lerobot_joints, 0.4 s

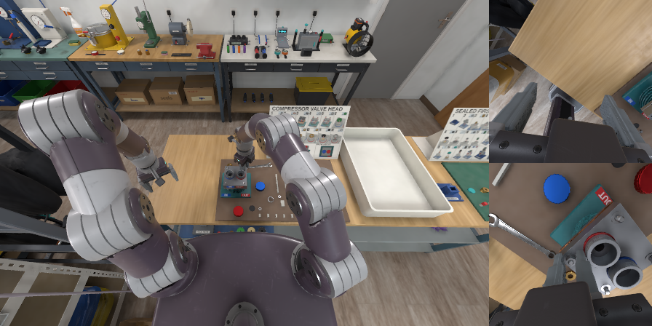R joints -23 49 22 70 0 40 148, 500 2 130, -1 0 -100, -82 58 1, 18. L joints 25 17 24 112 0 27 4, 364 332 216, 1 0 -100, 49 -87 0, 94. Torso joints 852. Base. Head 0 55. Camera 15 2 857, 57 0 -82, 0 -100 0
{"right_j1.pos": -23.4, "right_j2.pos": 48.6, "right_j3.pos": 21.6, "right_j4.pos": 70.1, "right_j5.pos": 0.3, "right_j6.pos": 40.1, "right_j7.pos": 148.4, "right_grip.pos": 19, "left_j1.pos": 25.3, "left_j2.pos": 16.8, "left_j3.pos": 24.0, "left_j4.pos": 111.9, "left_j5.pos": 0.2, "left_j6.pos": 26.6, "left_j7.pos": 4.1, "left_grip.pos": 100, "t1.pos": 851.9, "forward.pos": 0.0, "left.pos": 0.0, "turn_left.pos": 0.0, "pan.pos": 0.1, "tilt.pos": 55.0}

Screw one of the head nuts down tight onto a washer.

{"right_j1.pos": -23.4, "right_j2.pos": 48.4, "right_j3.pos": 21.9, "right_j4.pos": 70.1, "right_j5.pos": 0.1, "right_j6.pos": 39.9, "right_j7.pos": 104.4, "right_grip.pos": 19, "left_j1.pos": 25.3, "left_j2.pos": 16.8, "left_j3.pos": 24.0, "left_j4.pos": 111.9, "left_j5.pos": 0.2, "left_j6.pos": 26.6, "left_j7.pos": 4.1, "left_grip.pos": 100, "t1.pos": 851.8, "forward.pos": 0.0, "left.pos": 0.0, "turn_left.pos": 0.0, "pan.pos": 0.0, "tilt.pos": 55.0}
